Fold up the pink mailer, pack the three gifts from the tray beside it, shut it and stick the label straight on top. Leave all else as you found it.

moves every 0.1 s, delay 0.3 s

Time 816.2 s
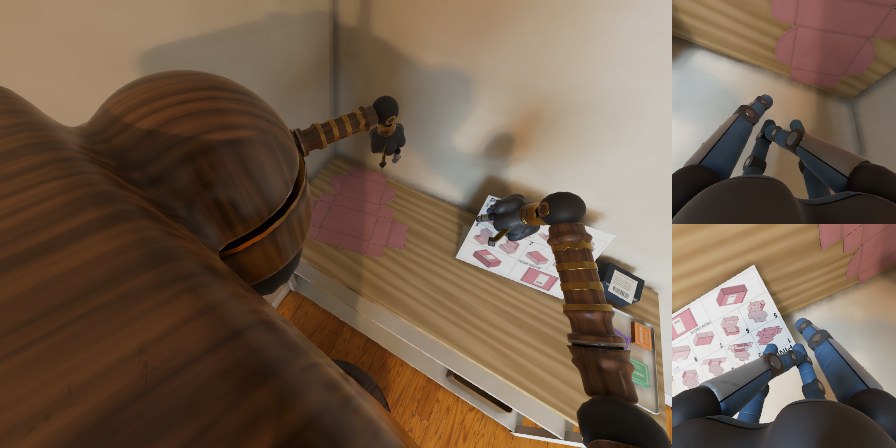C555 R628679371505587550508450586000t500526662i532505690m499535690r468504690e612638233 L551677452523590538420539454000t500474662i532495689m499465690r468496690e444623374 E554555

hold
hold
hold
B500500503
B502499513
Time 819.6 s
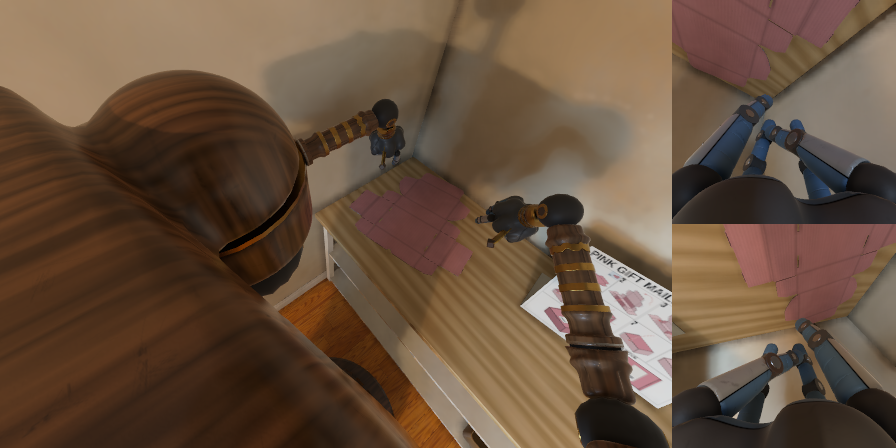C555 R628681371505587550508450586000t500526662i532505690m499535690r468504690e612639233 L551679452523590538420540455000t500474662i532495689m499465690r468496690e445629371 E554555

R499520498e500519503 L500520499e504521501
R500519498e500518503 L500519499e504520501
R500517498e501517503 L500517498e503518502
R500517498e501517503 L500517498e503519502
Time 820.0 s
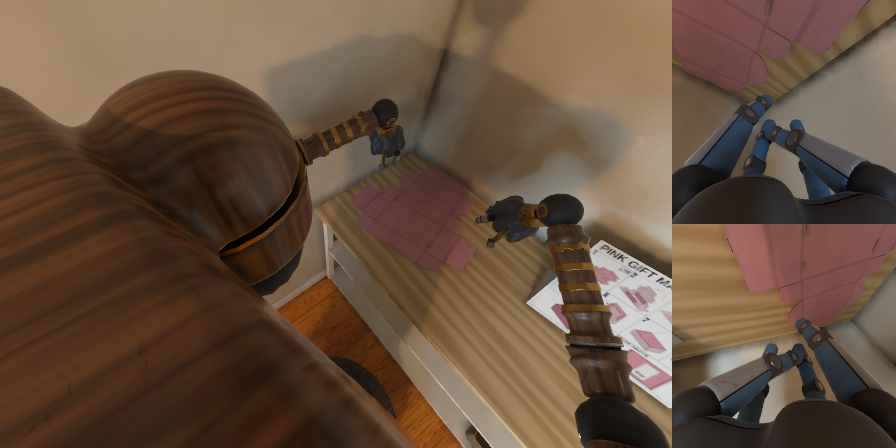C555 R628681371505587550508450586000t500526662i532505690m499535690r468504690e612639233 L551679452523590538420540455000t500474662i532495689m499465690r468496690e445629372 E554555

R500520498e500519503 L499520498e503521501
R500520499e499519504 L499520498e503520501
R499520499e499518503 L500519499e503519501
R499518499e500517503 L500517499e503518502
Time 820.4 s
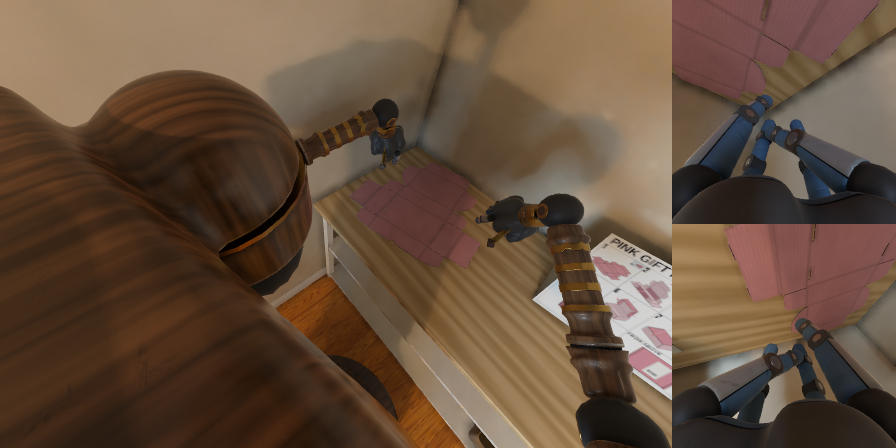C555 R628681371505587550508450586000t500526662i532505690m499535690r468504690e612639233 L551679452523590538420540455000t500474662i532495689m499465690r468496690e445629372 E554555

R500518498e501518503 L500517498e503519502
R500519498e500519503 L500518498e503520501
R500518498e500518503 L500518499e503520501
R499514499e501516504 L499514499e503518502
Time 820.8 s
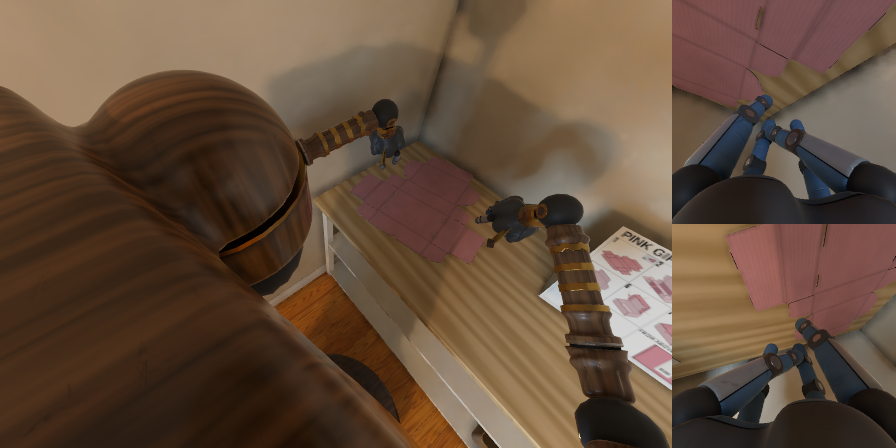C555 R628681371505587550508450586000t500526662i532505690m499535690r468504690e612639233 L551679452523590538420540455000t500474662i532495689m499465690r468496690e445628372 E554555

R499509499e502512504 L499509499e502513503
R499504498e501506503 L500504498
L500500498
hold
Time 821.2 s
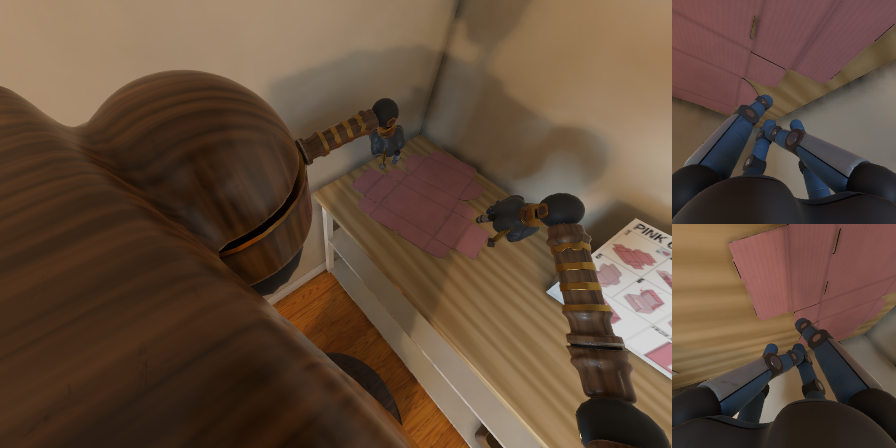C555 R628680371505587550508450586000t500526662i532505690m499535690r468504690e612638233 L551678452523590538420540455000t500474662i532495689m499465690r468496690e445627372 E554555

R500500499
hold
hold
E490500
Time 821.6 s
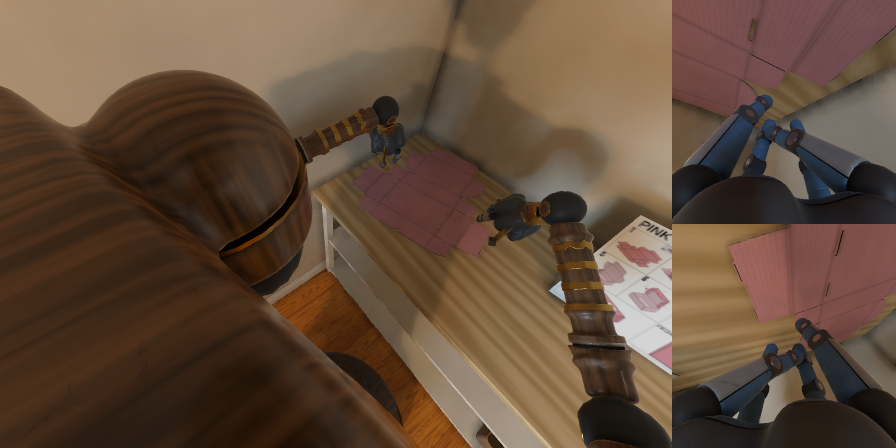C555 R628679371505587550508450586000t500526662i532505690m499535690r468504690e613637233 L551677452523589538420540455000t500474662i532495689m499465690r468496690e445626372 E554555

E466500
E432500
E400500
E380500
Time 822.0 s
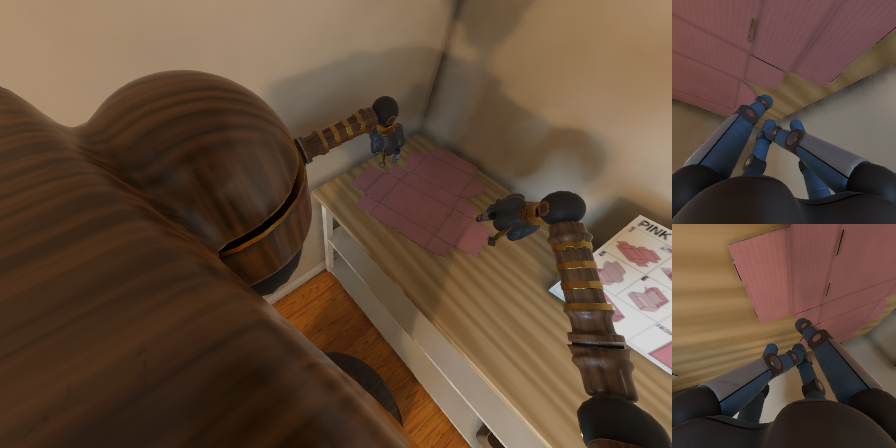C555 R625679374503587550506450586000t500526662i532505690m499535690r468504690e612637236 L546677453522590539421540453000t500474662i532495689m499465690r468496690e442627371 E553555

E376500
E390499
E418499
hold
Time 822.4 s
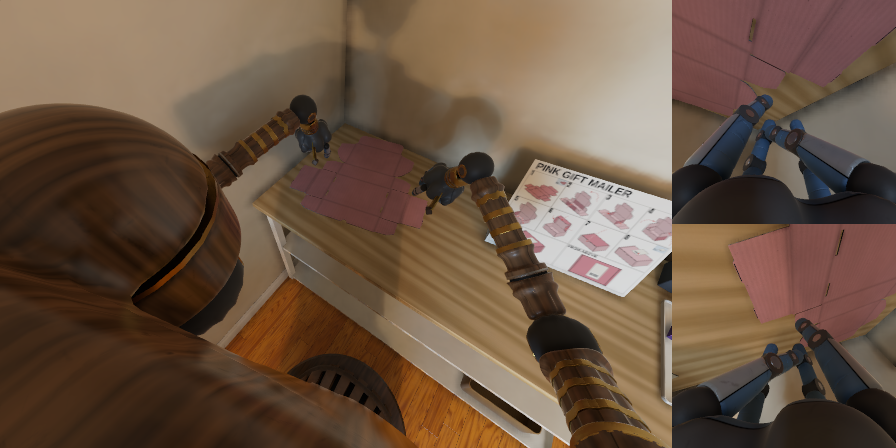C555 R554679413483587547470450581000t500526662i532505690m499535690r468504690e599637282 L449677454504590544447540425000t500474662i532495689m499465690r468496690e388627336 E528555

hold
hold
hold
hold
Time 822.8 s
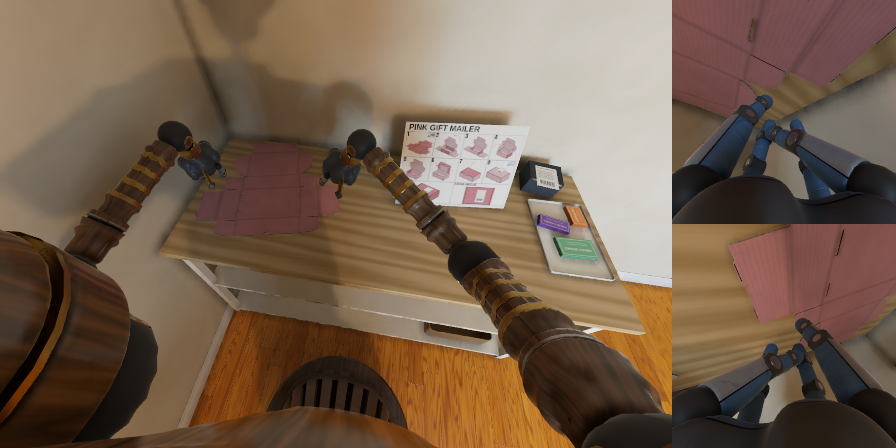C555 R490679421468587539445450567000t500526662i532505690m499535690r468504690e576637312 L378677426489590543475540412000t500474662i532495689m499465690r468496690e359627294 E509555

hold
hold
R499509519 L488512502
R496520538 L477524506
R496523541 L477528507
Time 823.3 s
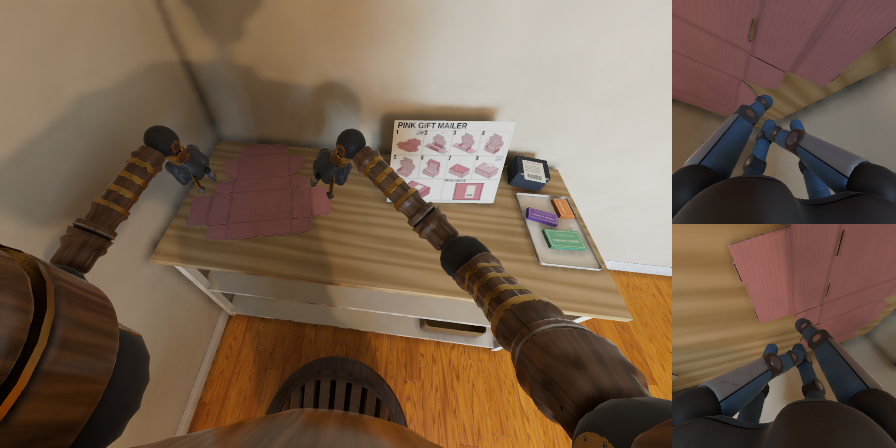C555 R486679421467587538444450566000t500526662i532505690m499535690r468504690e574637314 L373677423488590543477540411000t500474662i532495689m499465690r468496690e357627291 E508555

R497521533 L483524505
R499519522 L490518501
R500517512 L496514498e503502502
R501516504 L500513498
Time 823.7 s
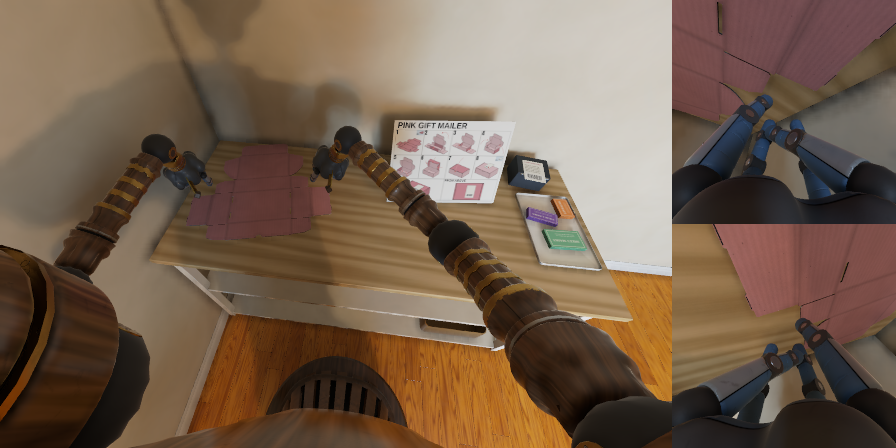C555 R484688435467587537443451566000t500526662i532505690m499535690r468504690e566630320 L365687425489590543477539411000t500474662i532495689m499465690r468496690e359628291 E508555

R501515500 L501512498
R501510498 L501508499
Rr500498500
L500502500i503502501
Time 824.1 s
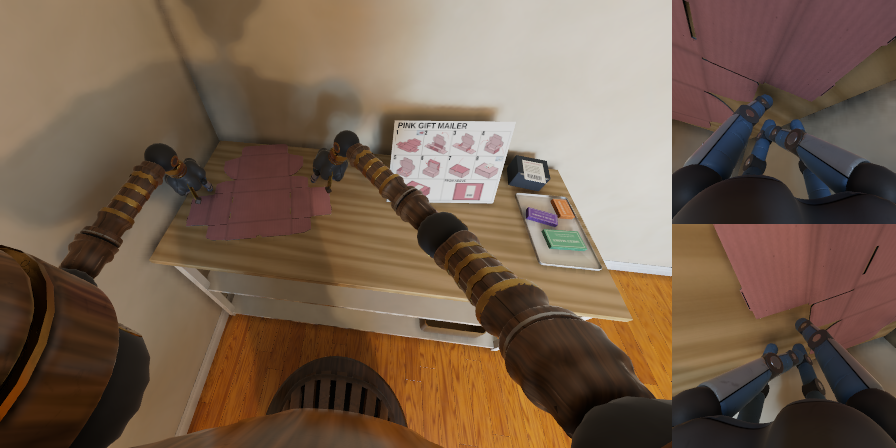C555 R484697441467587538444450566000t500526662i532505690m499535690r468505690e558627323 L363695425489590543477540411000t500474662i530494689m499465690r468496690e360631291 E508555

Li503503501
Rr500496500 L501502499i504504501
R502502494i500498500r499495500 L505501495
R504501488r497495500 L509500490i505505501
R505500485i500497500r498494500 L512498487i507506502
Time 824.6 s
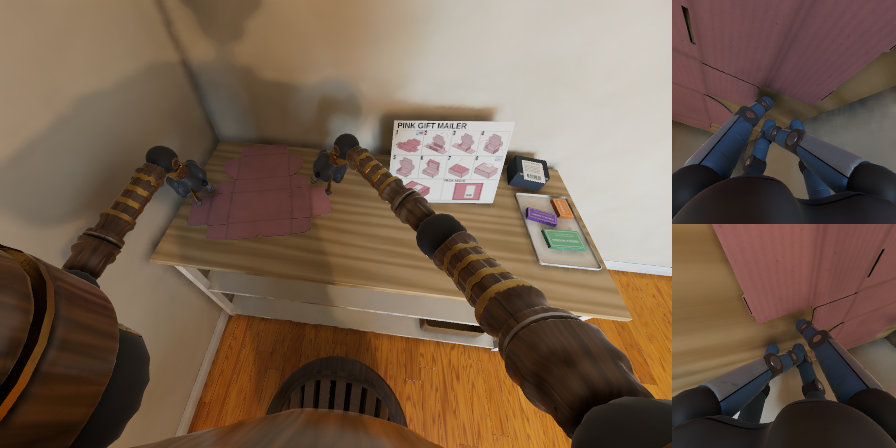C555 R484697441467586538444449565000t500526662i532506690m499535690r468506690e558627323 L363696426489589543477540411000t500474662i529492689m499465690r468496690e360631291 E508555

R506499485r499494500 L512497486
R504499490i501497500r500493500 L509498491i506505502
Ri501500500r501495500 Li507504502
Ri501501500r502496500
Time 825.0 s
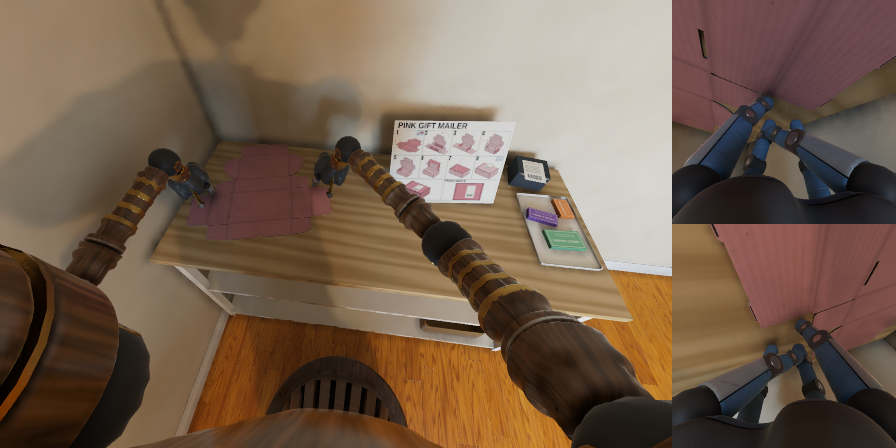C555 R485697437467586539444449565000t500526662i531505689m499535690r466505690e562631320 L367695422489589543477540411000t500474662i529494689m499465690r468496690e361633288 E508555

Li507502502
B499500500
Li508502502 B492499496
Li503502500 B480497488
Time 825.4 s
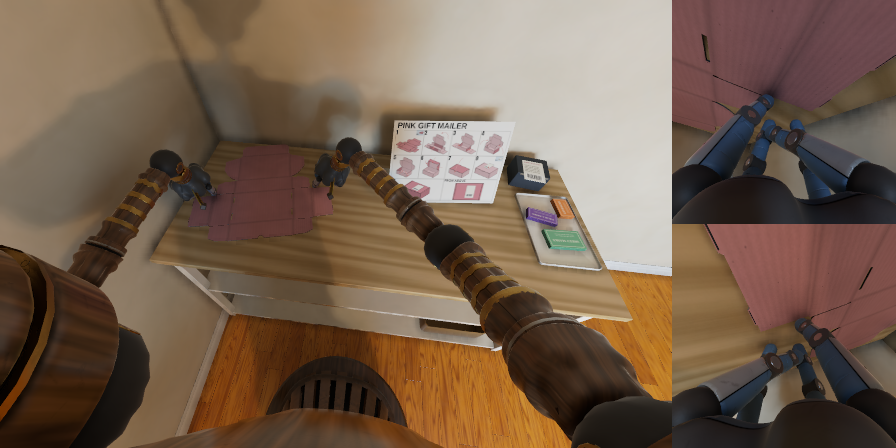C555 R485697436467586539444450565000t500526662i532505689m499535690r467503690e564633319 L368695421489589543477540411000t500474662i530496690m499465690r468496690e361634286 E508555

Li503502500 B466495480
Li511504502 B454493474
Rr499493500 Li514503503 B445492469
Li515502503 B441492467
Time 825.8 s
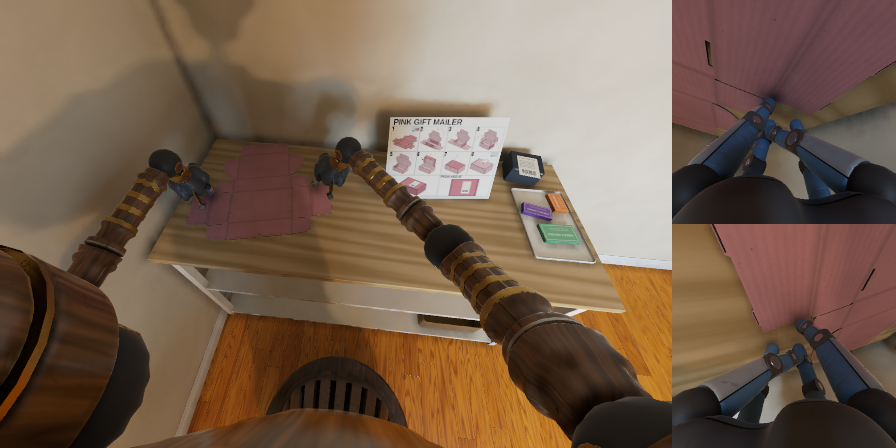C555 R486697434468586538443450565000t500526662i532507689m499535690r469506689e563632320 L368695419489590543477540411000t500474662i525494689m499465690r468496690e360634285 E508555

Li514501502 B441493467
Li513500501 B446493469
Li513500501 B454494472
Rr499499500 Li513499501 B464495479
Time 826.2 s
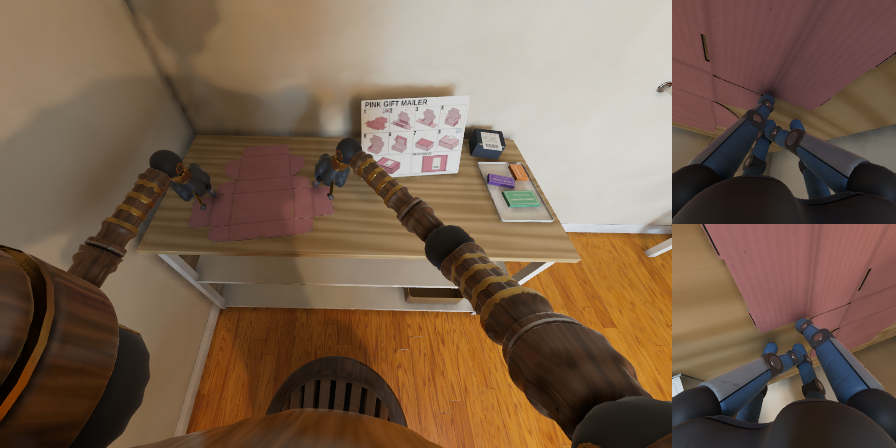C555 R485696435467586538444450565000t500526662i532506689m499535690r469501689e562633323 L368695420488589543477540411000t500474662i531497690m499465690r468496690e359634288 E508555

Li512500501 B477497486
Rr499500500 Li512500500 B491499494
Rr500500501 Li512500500
Rr501500500 Li515500500
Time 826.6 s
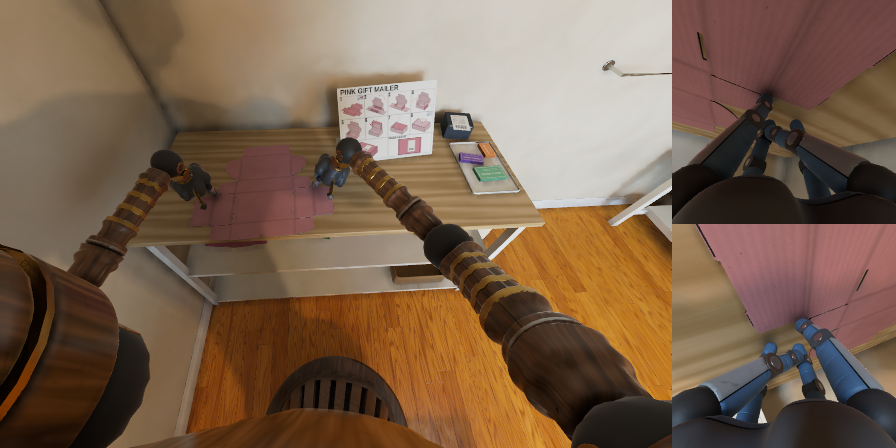C555 R485697436467586538444449565000t500526662i532506689m499535690r469501689e563633322 L368695421488589543477540411000t500474662i533495690m499465690r468496690e360634289 E508555

Rr498500501 Li511501499
Li508501500
Rr495499501 Li506501501
Rr495499501 Li505501502
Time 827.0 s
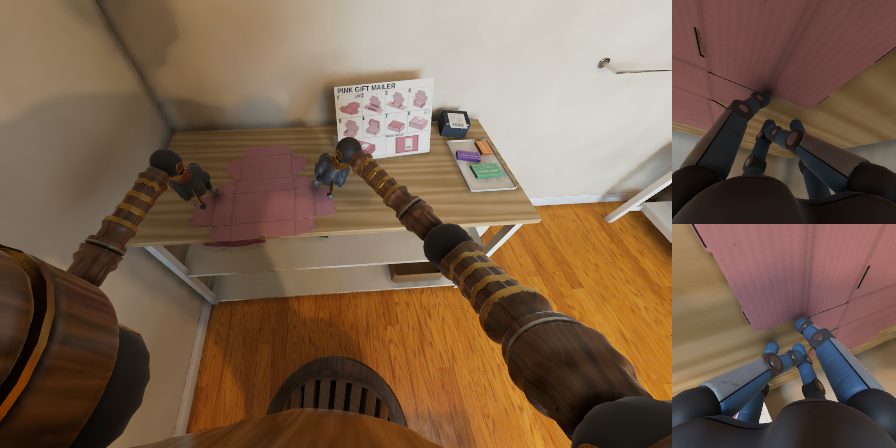C555 R486697436468587538444450566000t500526662i532505689m499535690r472503689e563632319 L368695421489590543477540411000t500474662i537495689m499465690r468496690e361634287 E508555

Rr495499501 Li503502502
hold
Rr495499501 Li502502502
R502499498 L502499498
R509499495 L509499495i502503502
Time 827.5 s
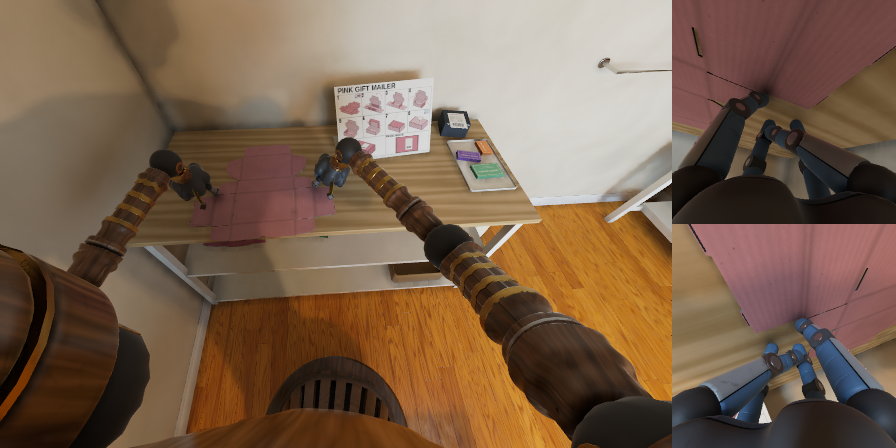C555 R485697435468587538444450566000t500526662i532505689m499535690r469504689e564633319 L368695421489589543477540411000t500474662i538494689m499465690r468496690e361634287 E508555

R518499492 L518499490i501503501
R522499490500499500500 L522499488500499500500
R522499490 L523499487i503503501
R521499490r500498500 L523499488
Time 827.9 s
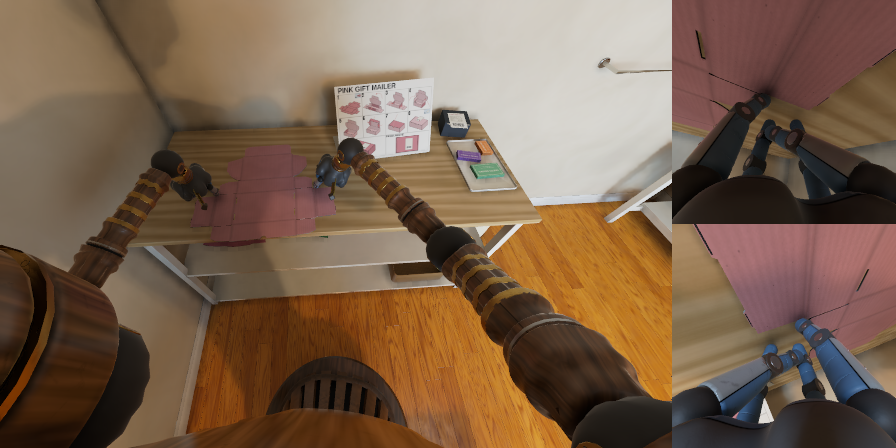C555 R488697434468587538444450566000t500526662i532505689m499535690r466504690e565634318 L371695419489589543477540411000t500474662i535494690m499465690r468496690e361634286 E508555

R520500490 L521500489i502501501e504505498
R520500491r502500500 L521500489i501501500e503504498
R521500491500499500500r502500500 L521500488
R521500490r502500500 L522500488500499500500i501501500
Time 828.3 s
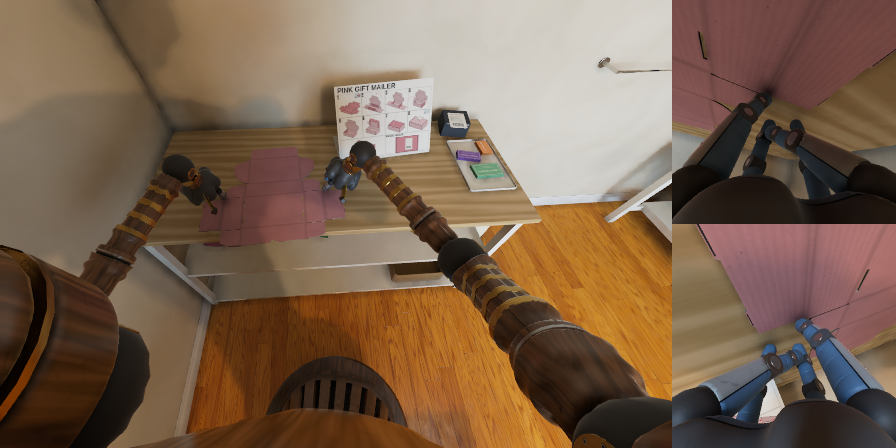C555 R498697430467586538443450565000t500526662i532506689m499535690r465503690e574640312 L381695414488589543478540411000t500474662i534496690m499465690r468496690e363639282 E508555

R521499490 L522499489
R521499491r500499500 L522499489i501500501
R521500491499499500500r501500499 L521499489
R521500490e513503493 L521500488i502499501e505504501
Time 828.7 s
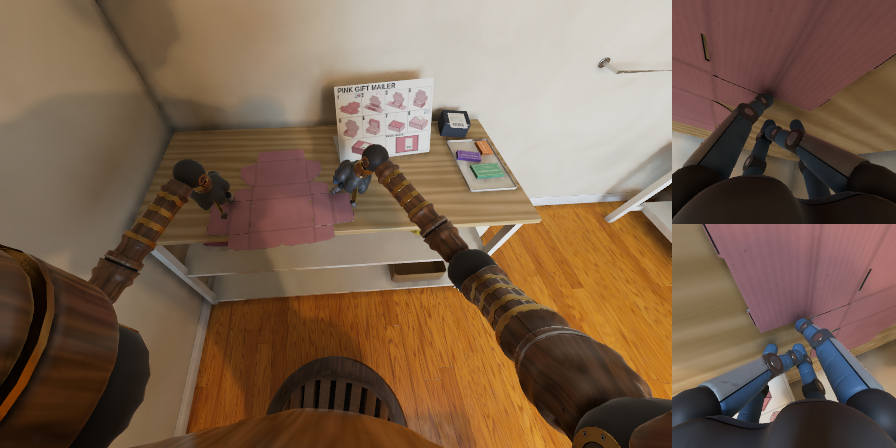C555 R506697426467586538443450564000t500526662i532506689m499535690r467504690e578643308 L389695410488589543479540411000t500474662i532496689m499465690r468496690e365642280 E508555

R521500490 L521500488499499500500
R521499491 L521499489i502500500
R521499491500499500500 L521499489i501500500
R521500491 L521499489i502500500
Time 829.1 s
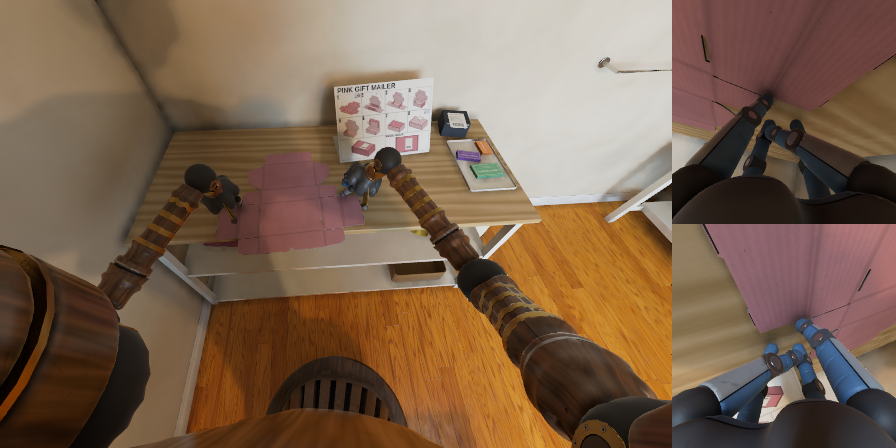C555 R516697422467587537442450564000t500526662i532506689m499535690r469504689e585647302 L399695404488589543479540411000t500474662i532495690m499465690r468496690e368645278 E508555

R521500491 L522499490i503500501
R522499493r501500500 L522499492i504501501
R523499494r500500501 L523500493e507503506
R523500495 L524500494e507502508
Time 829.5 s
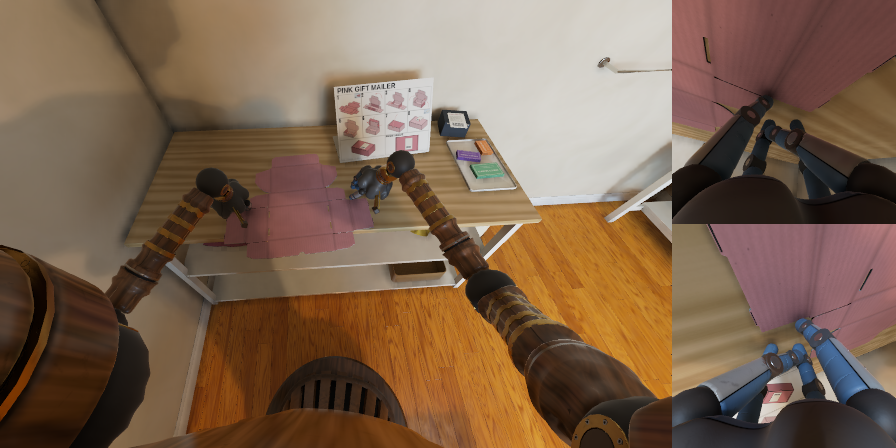C555 R525697419466586537441450564000t500526662i532506689m499535690r469504689e590650297 L408695400488590543480540411000t500474662i531494690m499465690r468496690e371649278 E508555

R523500495 L524500495i506501501e508503509
R523499495r498499500 L524499495i506501501
R522499495r498499500 L522499496i505501501
R514499497r499499500 L514500497i504501500
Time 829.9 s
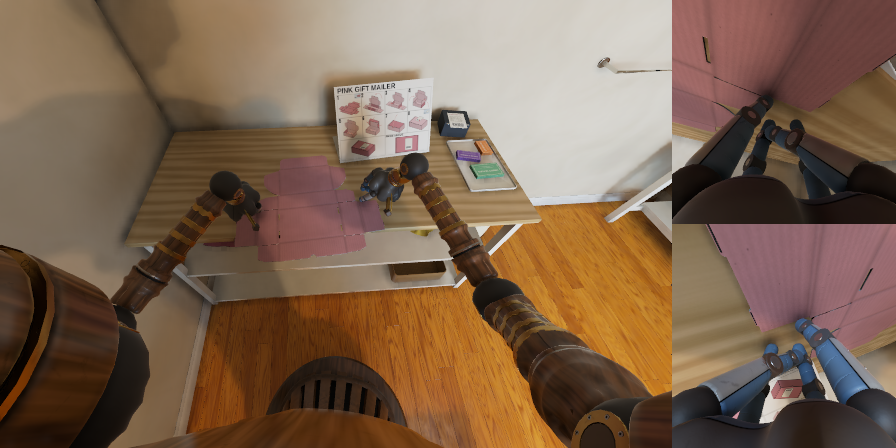C555 R534697417466586537442450564000t500526662i532506689m499535690r468505690e593651293 L418695398488590543480540410000t500474662i531495689m499465690r468496690e374650280 E508555

hold
hold
Li502501500
L500499499
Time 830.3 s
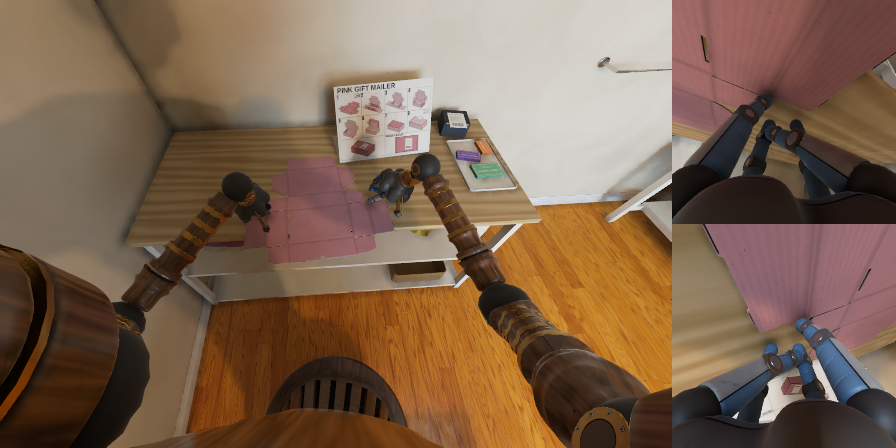C555 R540697416466586537441450564000t500526662i532505689m499535690r468504690e595652291 L423695397488590543480540410000t500474662i532494689m499465690r468496690e376652281 E508555

hold
R500500499 Li502501501
Li499502500
Li501502501
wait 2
R499493506500499501500r500500499 L497493506
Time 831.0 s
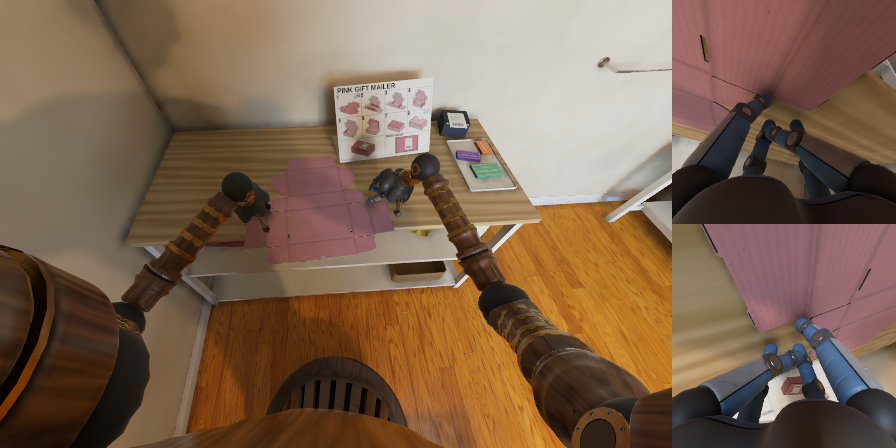C555 R540697416466587537441450564000t500526662i532505689m499535690r467504690e595652291 L423695397488590542480540410000t500474662i533495689m499465690r468496690e376652281 E508555

R496487511 L493487514501500500500
R491486507500497501500 L491486517502502499500i499500500
R485489496501494502500e501495506 L492489517503505497500i499499500
R476492484502491503500r500500501e500503496 L495492517506507495500i498499500
R470495475503489504500e497510489 L496494518508509493500
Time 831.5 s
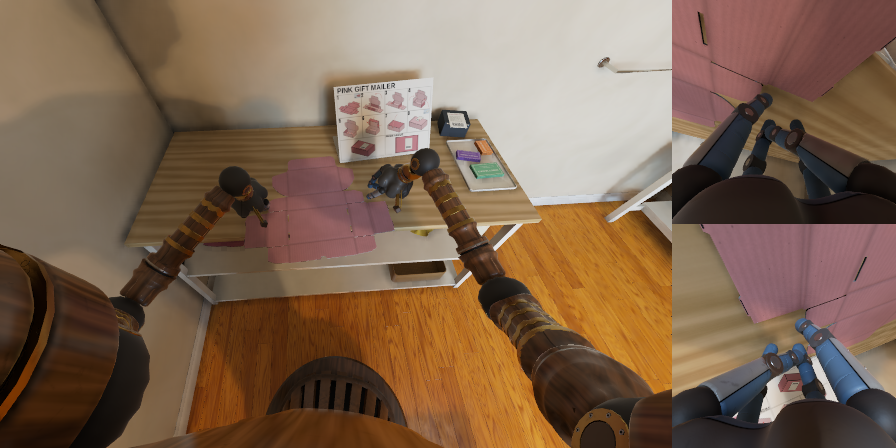C555 R538693419465586536440449562000t500526662i532505689m499535690r468503689e595649295 L421691402489589543479541411000t500474662i534496690m499465690r468496690e375649284 E508555

R466499469503488505500e494513485 L497496519509511492500
R465500467503487506500 L497498520509513492500
R464500466502487506500 L497499520510513491500
R464500466502487506500 L498499520510513491500
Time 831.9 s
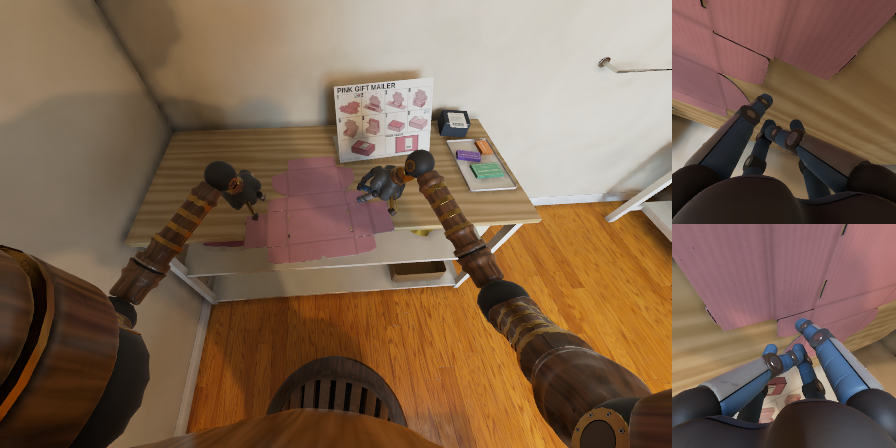C555 R527691411456583534435445552000t500526662i532505689m499535690r467503690e595651292 L419689410501586551473549417000t500474662i532495690m499465690r468496690e373648283 E508555

R464500466503486505500 L497499520510512491500e492494499
R464500466503486505500 L497499521510512491500
R465500467502487505500 L498499520510513491500
R467501469502488505500 L498499520510513491500
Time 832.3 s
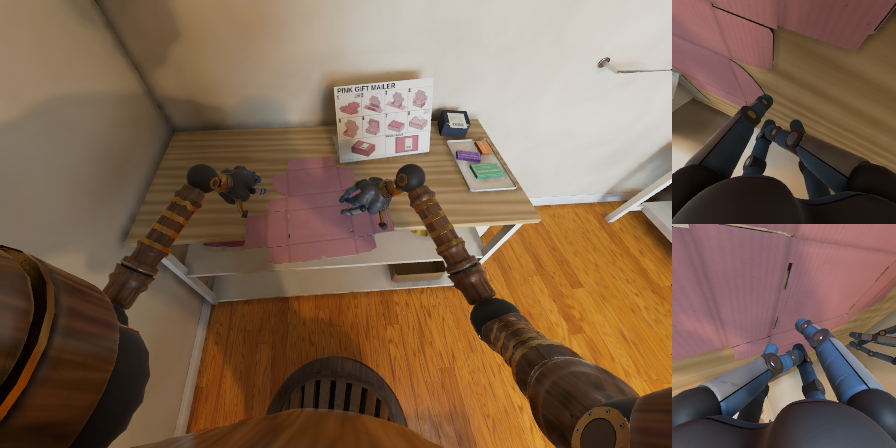C555 R510691396444578527431437537000t500526662i532505689m499535690r468503690e591658284 L419689419522577560465563431000t500474662i532495690m499465690r468496690e370647279 E508555

R473505474502489505500 L497499521510512491500
R480509480501492504500e496503495 L497500521509512491500
R489513488501495502500 L498500521509512491500
R495515494 L497499522510512492500
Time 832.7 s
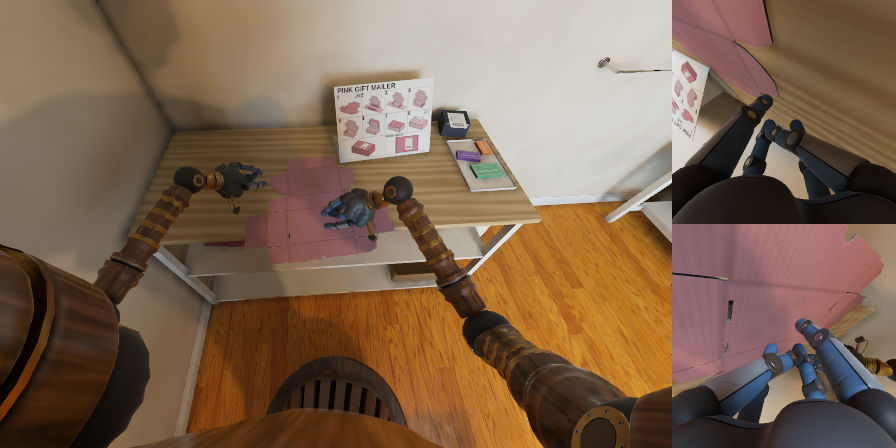C555 R493692381433572518430431519000t500526662i532505689m499535690r468503690e586663277 L418688430546563563463578449000t500474662i532495690m499465690r468496690e367643283 E508555

R498510497500499501500 L498499522510512492500
R500503498 L499499519509511492500
L500499511506507495500
hold
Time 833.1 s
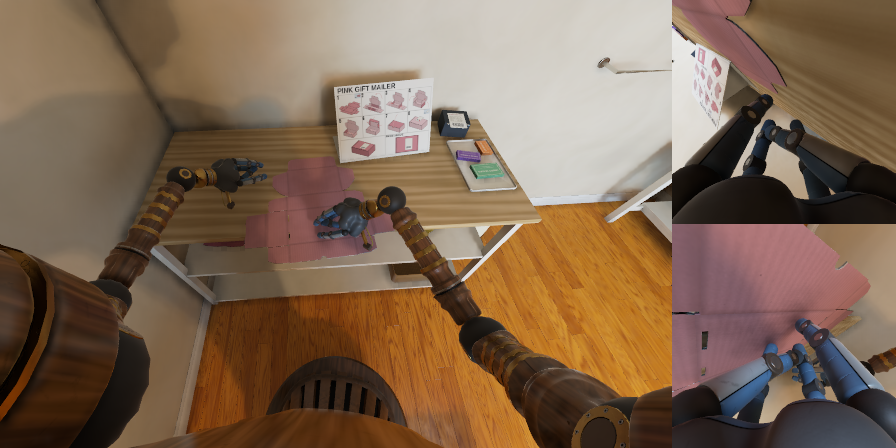C555 R490697378431571515431429515000t500526662i532505689m499535690r468504690e585665275 L418688439562549561466587465000t500474662i532495690m499465690r468496690e371642290 E508555

Rr497498500
Rr499497500
R501500499500500500500r498497500
R501501498506500501500r500497500
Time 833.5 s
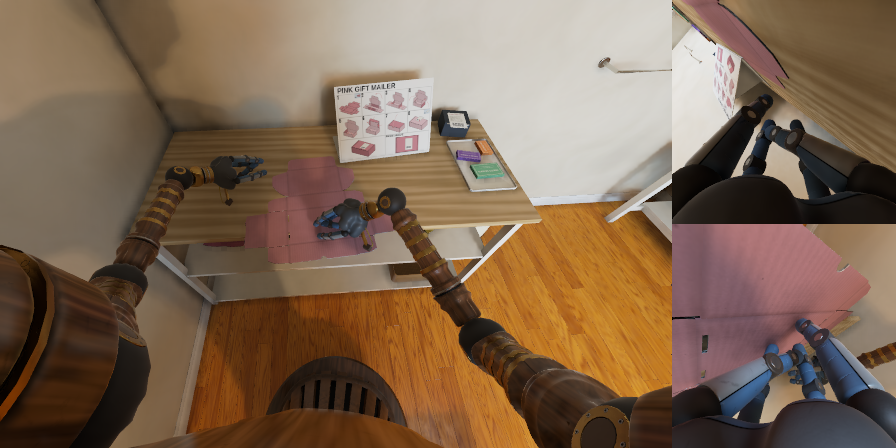C555 R490697378431570515431429515000t500526662i532505689m499535690r468505690e584665274 L417688443570541558469591474000t500474662i532495690m499465690r468496690e376641299 E508555

R501502496513500502500
R501503495516500502500r501497500
R501503495516500502500r501500500
R501504495516501502500i501495501r501501500
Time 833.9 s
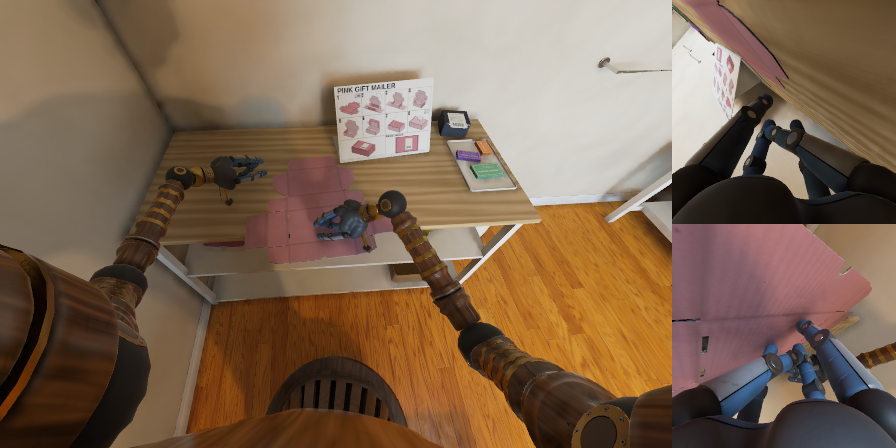C555 R490698377429568521432427508000t500526662i532508689m499535690r467503690e582668268 L417688443570541558469591474000t500474662i532495690m499465690r468496690e376641299 E508555

R500504496515501501500i501494501 L502499500
R499503498510500500500i501493501 L510499503
Ri503492501r501500500 L519499506e505498509
R500502500501501500500i503491501 L524499507e506498509
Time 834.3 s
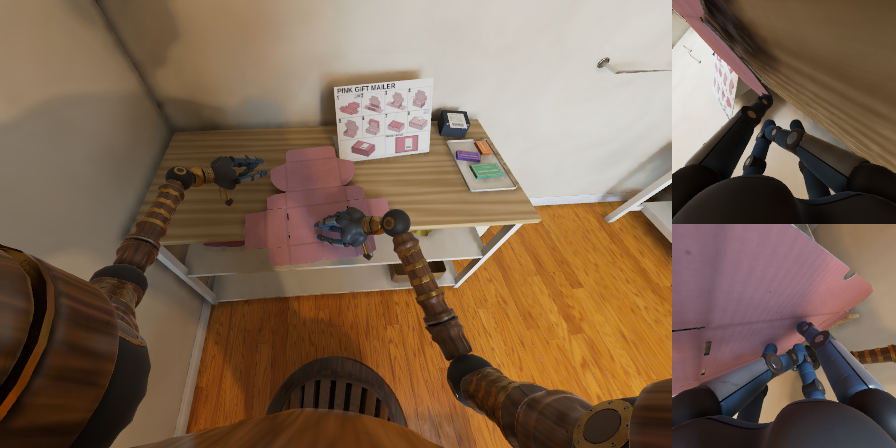C555 R490698377427559536435425491000t500526662i530510689m499535690r467504690e572674253 L418688444570541558469591474000t500474662i532495690m499465690r468496690e376642300 E508555

Ri504490501 L523499507e507499509
R500502500 L522499507i501499500e508500510
Ri503490501r499498500 L521498506i502499500e508500509
Ri503490501r498497500 L513498504e505500506
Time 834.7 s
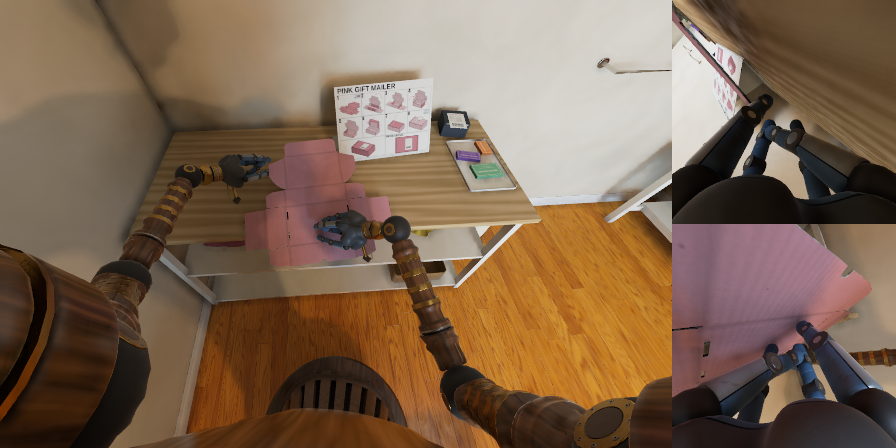C555 R490698376427557538435425488000t500526662i531509689m499535690r468505690e571675251 L425688446570541558468591474000t500474662i531496690m499465690r468496690e378641302 E508555

Ri503490501r498496500 Li501499500e502500503
Rr498495500 Li501499500
Ri503490500
Ri504490500r499494500 Li501499500
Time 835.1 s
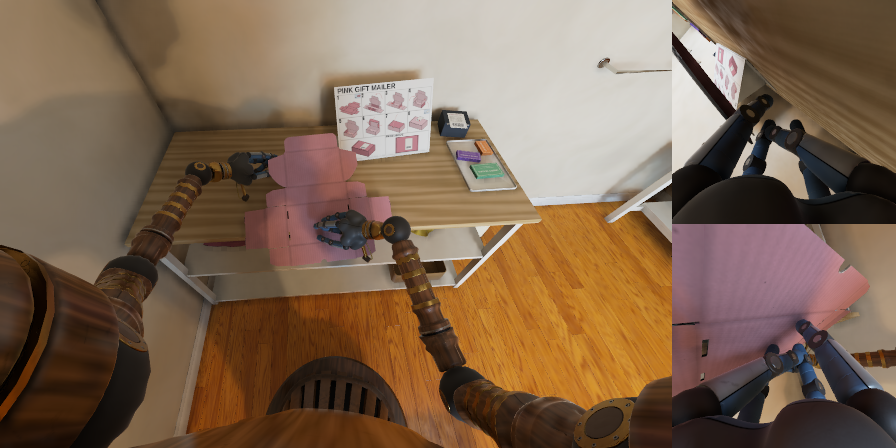C555 R490697377427556539435425488000t500526662i531507690m499535690r469506689e570675250 L432688449570541558468591474000t500474662i532495690m499465690r468496690e380641305 E508555

Ri504490500r501494500
Ri502489501
Ri501489500r502493500
Rr501493500 L501499500
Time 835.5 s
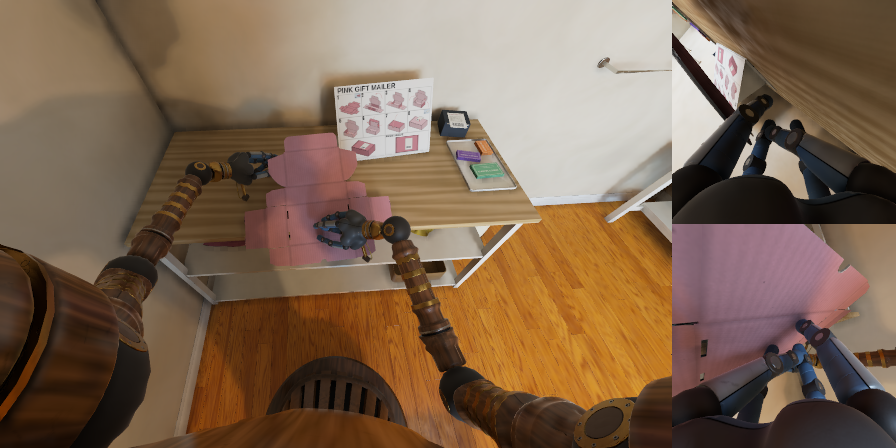C555 R490697377427556539435425488000t500526662i532506689m499535690r468506689e570675251 L432687449570541558469591474000t500474662i532495689m499465690r468496690e380641305 E508555

Ri502489501
Ri504489501r500493500
Ri503489501 Li500499500
R502504501496500498500i503489501r501492500 L501499499500501500500
R502504502490500497500i501489501 L500500501500503500500
R501504504485500497500i502489501 L500501502500504500500
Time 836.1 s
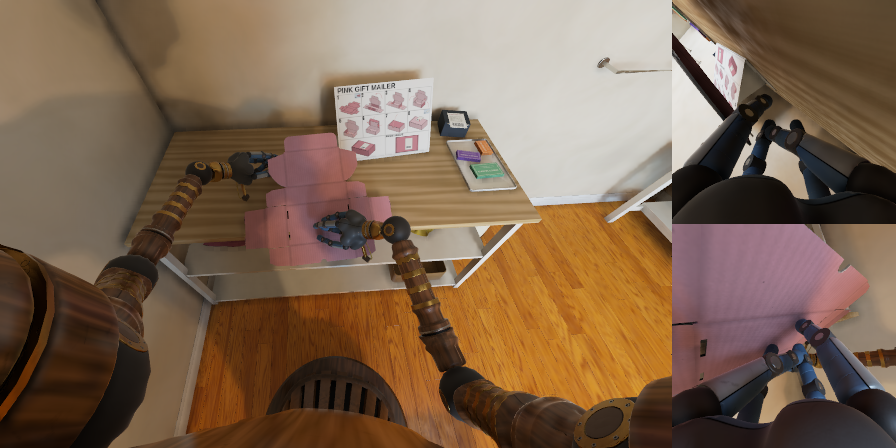C555 R490697377427556539436424488000t500526662i532506689m499535690r468505689e570675251 L432688449570541558469591474000t500474662i533495689m499465690r468496690e381641305 E508555

R501505505483500496500i503489501r501491500 L500501502500504500500
R501506504483500496500 L500501502500504500500
R500506503483500496500i503488501r499489501 L500500502500504500500i500499500
R499505502484502496500i503488501r498487501e512482536 L502495500500506500500
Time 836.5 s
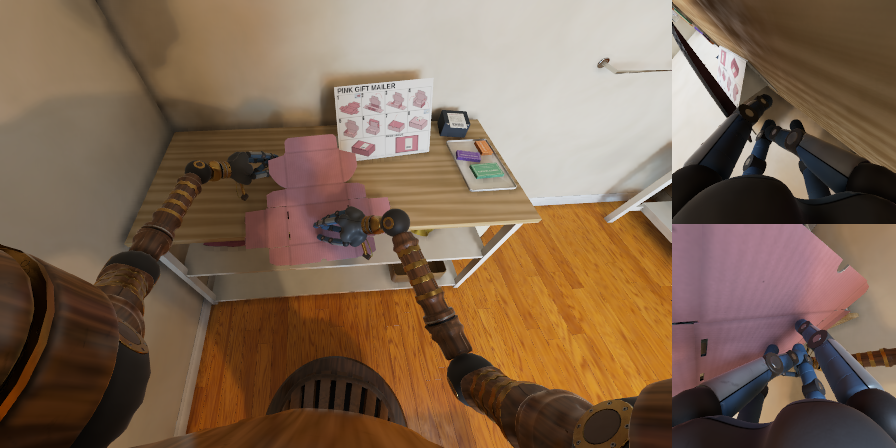C555 R490697378428563529434425500000t500526662i532506690m499535690r469506689e579671264 L432688450573541555468591476000t500474662i532495689m499465690r468496690e382639309 E508555

R497504501485506496500i502488500r498486501 L504486496500509500500
R496504499488510497500i498490499r497485501 L506478494499510500500
R495505498491513497500i495493498r497484501 L508476493499510501500
R494506497494515497500i503495500r496483501 L508476492500510501500
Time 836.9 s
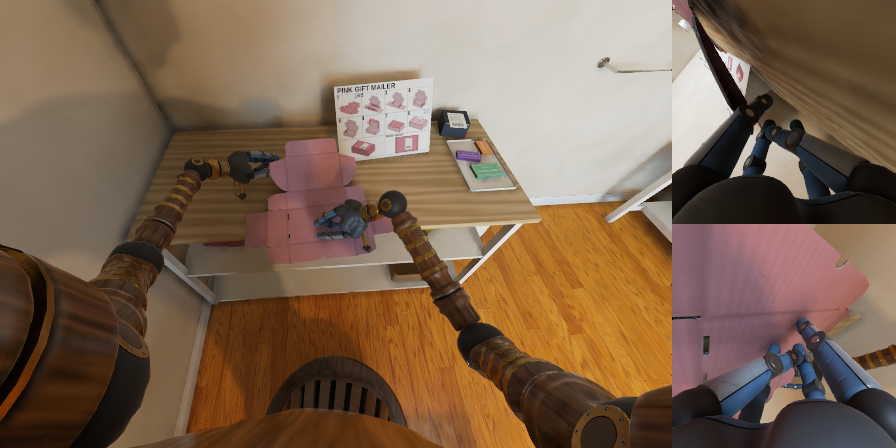C555 R490697379431570516432429519000t500526662i533503690m499535690r471508689e584665276 L432688450578540549466592479000t500474662i532496689m499465690r468496690e383635314 E508555

R493507497497517498500i508495501r494482501 L507478491500510500500e499483515
R493507497499518498500i511496501r493481501 L508480490499509500500i501496501e498485512
R493508497500518498500i512497501r491481501 L509482488499508500500e498490507
R493508497500518498500i512499501r493480501 L509482486500507500500i503495501e496495501
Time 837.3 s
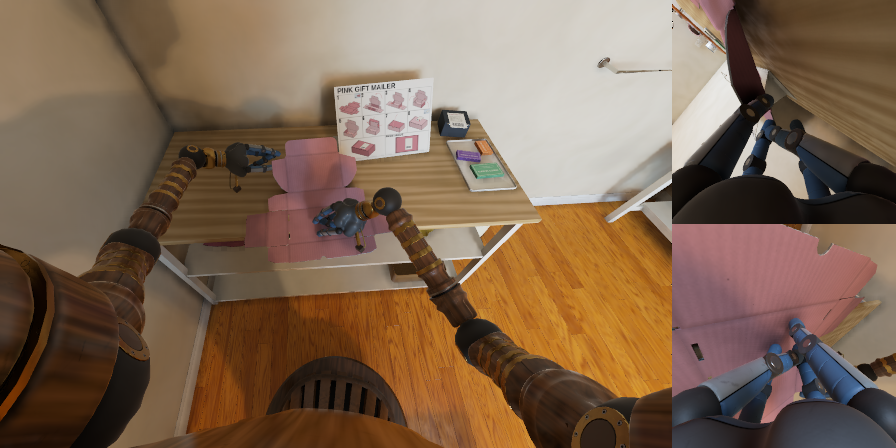C555 R488697379436573523437433539000t500526662i525497688m499535690r473508689e580668271 L435678447584541536462591484000t500474662i531497689m499465690r468496690e382629319 E508555

R493508498500518498500i513499500r491480502 L509483484500505500500i504494501e493497498
R493509498502518499500i513500500r491479502 L509485483499505500500e494498496
R494510497504516500500i511501499r490479502 L510485483499505500500i506495501
R495510497506514501500i511502500r491479501 L510485483500505500500
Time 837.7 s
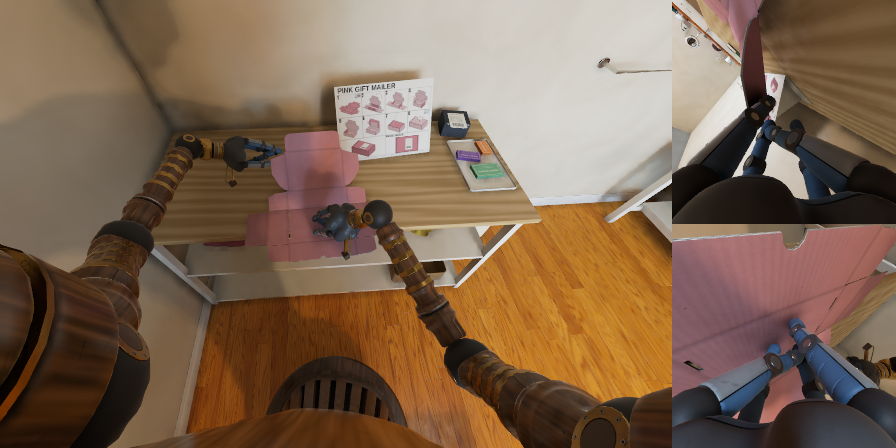C555 R486697379445573540448432553000t500526662i527499689m499535690r472506688e572672261 L438670441587541527460591489000t500474662i528496689m499465690r468496690e378627318 E508555

R496511497509513501500i515503502r489479501 L510487482500505501500i507496501
R498510497508509501500i504503501r489479501 L509490481499504501500i507497501
R499508498i500501501r489479501 L509491479499504501500i508498501
R501507500499502500500i496500501r489479501 L509493479500503502500
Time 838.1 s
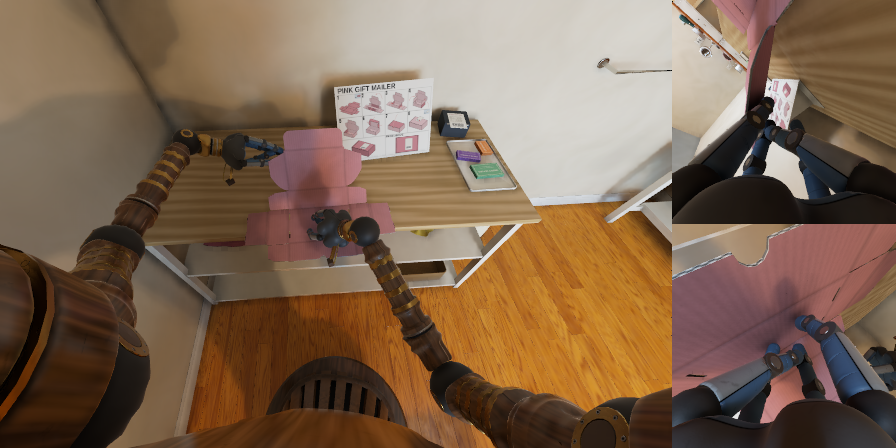C555 R484697380455567559461426555000t500526662i538503688m499535690r472505689e560676246 L442664434588542520459591491000t500474662i528494689m499465690r468496690e375627315 E508555

Ri496499500r490479501 L509495479500503502500i510499501e492502489
Ri495499500r489479501 L509495478499503502500i511500501e492501490
Ri495498500r489478501 L508494478499503502500i512501501e492501490
Ri495498500 L509498478499503502500i513501501
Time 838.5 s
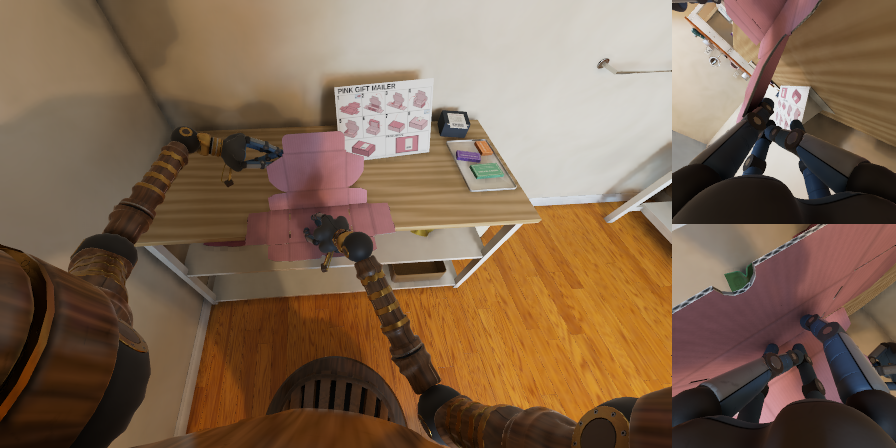C555 R483698380458563566465422552000t500526662i541506689m499535690r469504689e557677242 L445661427588544516456590493000t500474662i527492689m499465690r468496690e373629311 E508555

Ri495498500r489478501 L508505480500502503500
Ri495497500r489478501 L509510481499501503500i512501500
Ri497497500 L509512482499500503500i510501499
Ri495497499r488478501 L509513484500500504500i507502500
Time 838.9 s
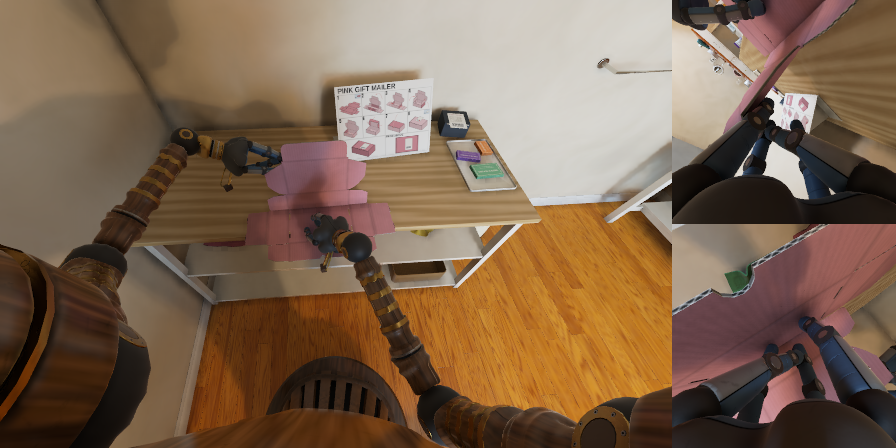C555 R483698380458563566465422552000t500526662i537507690m499535690r469504689e557677242 L448660417587547513453588493000t500474662i530493690m499465690r468496690e369630306 E508555

L508514486500500504500i504502500e498504492
Ri496497499r488477501 L509516488499500504500i502502501e499503494
Ri497497499 L508518490499500504500i500501501e501504496
L508519491500501504500i499501501e502505497
